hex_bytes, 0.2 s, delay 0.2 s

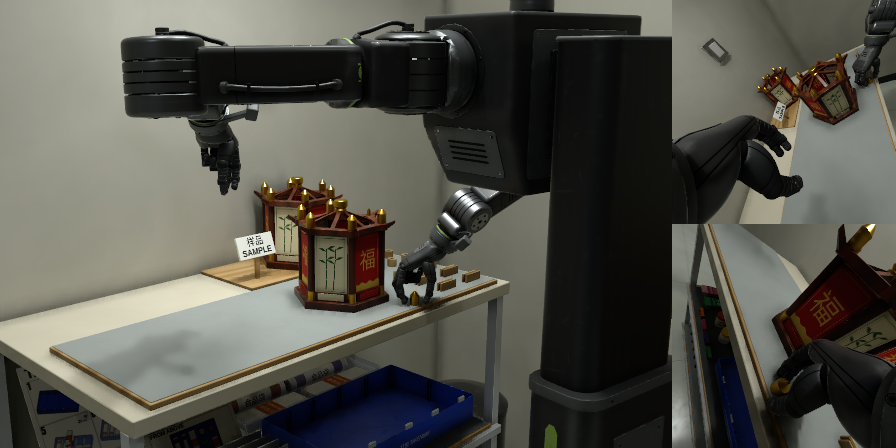R 156 481 1480, 0 100 0, -99 0 16, 29, tips 13 20 105, 18 61 107, 4 61 106, -8 34 55, -18 33 50. L -182 222 1293, 0 100 0, -9 0 -100, 34, tips 13 -16 104, 20 -63 106, 5 -63 105, -8 -34 56, -18 -33 50. Base. Camera 507, 0 22 98, 100 0 0

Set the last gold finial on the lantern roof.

800800800800800800D2F8028147FC7FA7E27F68067EC7FA800800800800800800800800800800800800959800800800800800800800800800800800800800800800800800800
